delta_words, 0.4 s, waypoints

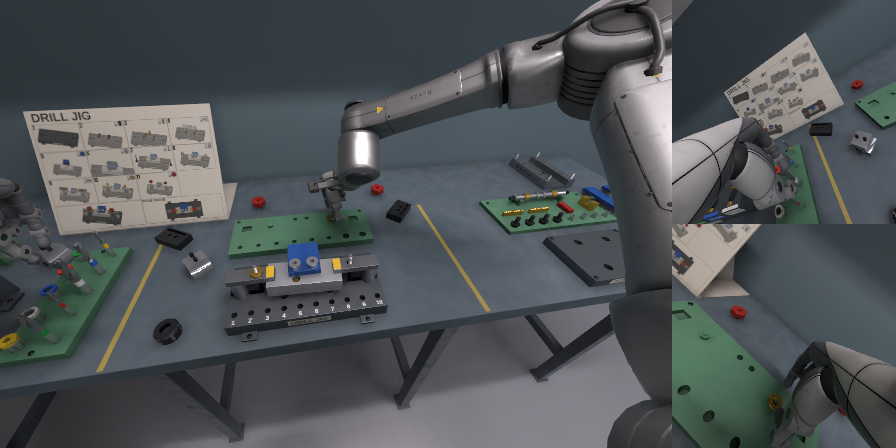R -11 415 523, -1 100 3, -32 -3 95, 19, tips 16 26 122, 17 75 124, 7 47 80, -11 43 72. L -438 272 259, 0 100 0, 38 0 -93, 6, tips 16 -34 134, 17 -67 135, 7 -47 80, -11 -43 71. Base. Head -9 41. Camera 464, 0 66 75, 100 0 0

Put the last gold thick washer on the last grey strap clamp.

R left 2 down 20 cw 1t500500500i500500500m500500500r500500499 L away 1 close 1t500500499i500500500m500500500r500500500 B501500500 E501500
